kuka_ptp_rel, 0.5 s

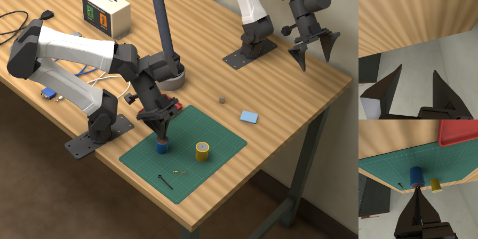R joints 50 -48 152 44 115 35, 208 -199 60, 63 9 -77, -14 99 1, 2. L joints 0 -40 140 36 86 -21, 303 303 122, 70 -7 -71, 31 93 21, 75. Camera 1034 -907 1256, -51 47 -72, 65 76 5

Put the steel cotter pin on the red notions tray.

R: PTP_REL {A1 0.13, A2 0.71, A3 -5.50, A4 4.80, A5 0.00, A6 0.00}
R: GRIP(0.0)
